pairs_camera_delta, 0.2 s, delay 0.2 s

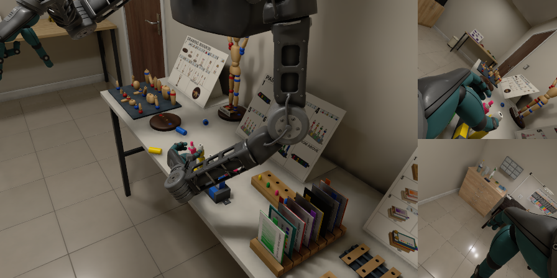R -446 -170 774, -1 84 54, -74 36 -57, 96, tips 15 -12 123, 23 106 124, 6 106 125, -10 40 66. L -62 37 1119, 54 -29 79, 84 30 -46, 46, tips 15 -16 124, 24 -77 125, 6 -77 125, -10 -40 65. Base. Camera 1585, 1 -84 -54

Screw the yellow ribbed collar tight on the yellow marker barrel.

R: position x=+0 y=+0 z=+0 rotation rx=+0.1 ry=+0.0 rz=+0.1 thumb thumb_x=+0 thumb_y=+0 thumb_z=+0 index index_x=-1 index_y=+0 index_z=+0 middle middle_x=-1 middle_y=+0 middle_z=+0 ring ring_x=+0 ring_y=+0 ring_z=+0 | L: position x=+7 y=-31 z=-15 rotation rx=-20.5 ry=-21.9 rz=-4.6 grip=+1 thumb thumb_x=+0 thumb_y=+0 thumb_z=+0 index index_x=+0 index_y=+0 index_z=+0 middle middle_x=+0 middle_y=+0 middle_z=+0 ring ring_x=+0 ring_y=+0 ring_z=+0 | base forward=+0 left=+0 turn_left=+0.0
